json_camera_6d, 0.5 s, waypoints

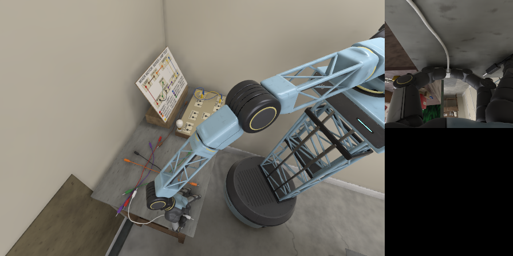R -29 427 840, 38 63 68, 34 -77 53, 6, tips 0 -18 157, 30 121 159, 0 12 160, -30 104 172. Base. Camera 1732, 6 -61 -79
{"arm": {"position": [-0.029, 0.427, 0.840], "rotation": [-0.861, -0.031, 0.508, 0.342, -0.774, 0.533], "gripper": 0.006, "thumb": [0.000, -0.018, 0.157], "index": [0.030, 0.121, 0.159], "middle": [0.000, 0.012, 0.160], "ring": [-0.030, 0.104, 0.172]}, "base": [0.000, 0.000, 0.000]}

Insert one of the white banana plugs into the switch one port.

{"arm": {"position": [-0.027, 0.423, 0.834], "rotation": [-0.860, -0.023, 0.509, 0.342, -0.767, 0.543], "gripper": 0.000, "thumb": [0.000, -0.010, 0.154], "index": [0.030, 0.114, 0.165], "middle": [0.000, -0.001, 0.152], "ring": [-0.030, 0.095, 0.176]}, "base": [0.000, 0.000, 0.000]}
